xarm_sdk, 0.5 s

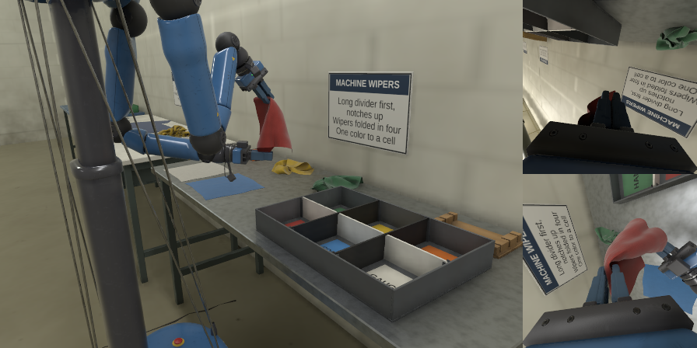R 446 -20 388, 62 0 -78, -78 1 -62, 12. L 437 -29 189, 76 -64 -7, 64 77 0, 7. Base. Camera -264 -1117 512, 50 82 -29, 85 -53 -5
right.set_servo_cartesian([446.4, -19.6, 388.1, -141.4, 0.3, -90.3])
right.set_gripper_position(107)
left.set_servo_cartesian([437.0, -29.2, 189.2, -177.6, 85.8, 142.3])
left.set_gripper_position(59)
base.move(0.0, 0.0, 0.0)

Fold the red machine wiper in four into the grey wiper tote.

right.set_servo_cartesian([446.2, -19.8, 387.9, -141.4, 0.4, -90.3])
right.set_gripper_position(78)
left.set_servo_cartesian([436.7, -29.3, 189.3, -178.0, 85.7, 141.9])
left.set_gripper_position(0)
